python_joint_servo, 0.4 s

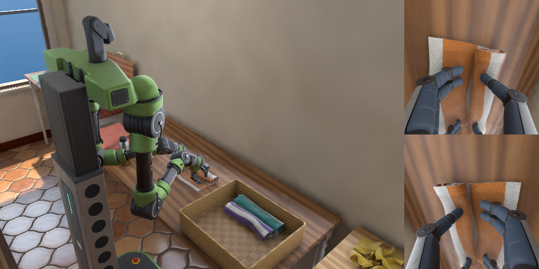R joints -28 -12 112 -34 -48 -141, 494 -76 835, 35 0 -94, -94 0 -35, 30, tips 0 -24 146, 12 23 146, -12 23 147. L joints -28 -12 112 -33 -48 -142, 494 80 835, 35 0 -94, 94 0 35, 30, tips 0 24 146, 12 -23 147, -12 -23 147. Torso joints 629. Base. Camera -483 -1190 1920, 58 66 -48, 76 -65 1
right.servo_j([-0.494, -0.203, 1.954, -0.589, -0.842, -2.460])
right.gripper.move(0.030)
right.move_thumb(0.000, -0.024, 0.146)
right.move_index(0.012, 0.023, 0.146)
right.move_middle(-0.012, 0.023, 0.147)
left.servo_j([-0.484, -0.209, 1.958, -0.577, -0.832, -2.478])
left.gripper.move(0.030)
left.move_thumb(0.000, 0.024, 0.146)
left.move_index(0.012, -0.023, 0.147)
left.move_middle(-0.012, -0.023, 0.147)
torso.move(0.629)
base.move(0.000, 0.000, 0.000)

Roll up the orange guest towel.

right.servo_j([-0.475, -0.151, 1.991, -0.479, -0.978, -2.575])
right.gripper.move(0.034)
right.move_thumb(0.000, -0.026, 0.146)
right.move_index(0.012, 0.026, 0.146)
right.move_middle(-0.012, 0.026, 0.147)
left.servo_j([-0.453, -0.168, 2.006, -0.456, -0.961, -2.604])
left.gripper.move(0.035)
left.move_thumb(0.000, 0.026, 0.146)
left.move_index(0.012, -0.025, 0.147)
left.move_middle(-0.012, -0.026, 0.147)
